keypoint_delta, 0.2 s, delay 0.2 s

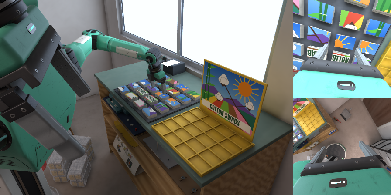R -95 153 225, 37 92 13, 15 8 -98, 110. L 41 604 1104, 13 99 9, 59 0 -81, 90. Base. Camera 673, -2 51 86, 100 5 0

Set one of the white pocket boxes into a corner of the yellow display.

R500500500500500500500500500 L510523494498500500502499503 B500500500
